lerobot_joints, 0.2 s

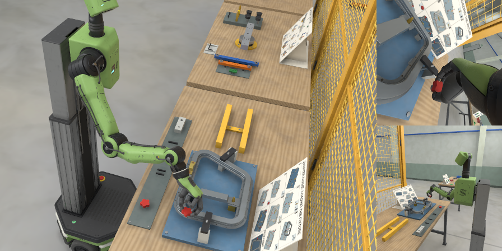R joints 36 27 74 -71 -12, 635 -467 122, -6 -49 -87, 99 -11 0, 29, tips 15 24 124, 24 65 125, 6 70 125, -11 43 56. Torso joints 777. Base. Camera 825 -1492 1403, -17 76 -63, 96 28 8
{"j1.pos": 35.7, "j2.pos": 27.1, "j3.pos": 73.9, "j4.pos": -71.4, "j5.pos": -12.2, "grip.pos": 30, "thumb_x.pos": 15.4, "thumb_y.pos": 23.9, "thumb_z.pos": 124.2, "index_x.pos": 23.9, "index_y.pos": 65.3, "index_z.pos": 125.2, "middle_x.pos": 6.1, "middle_y.pos": 69.8, "middle_z.pos": 125.4, "ring_x.pos": -10.7, "ring_y.pos": 43.4, "ring_z.pos": 55.6, "t1.pos": 777.0, "forward.pos": 0.0, "left.pos": 0.0, "turn_left.pos": 0.0}

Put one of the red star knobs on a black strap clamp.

{"j1.pos": 45.4, "j2.pos": 23.5, "j3.pos": 57.8, "j4.pos": -61.7, "j5.pos": -20.4, "grip.pos": 15, "thumb_x.pos": 16.4, "thumb_y.pos": 40.8, "thumb_z.pos": 120.2, "index_x.pos": 22.7, "index_y.pos": 58.6, "index_z.pos": 123.4, "middle_x.pos": 6.1, "middle_y.pos": 60.7, "middle_z.pos": 122.3, "ring_x.pos": -10.7, "ring_y.pos": 43.5, "ring_z.pos": 55.5, "t1.pos": 777.0, "forward.pos": 0.0, "left.pos": 0.0, "turn_left.pos": 0.0}
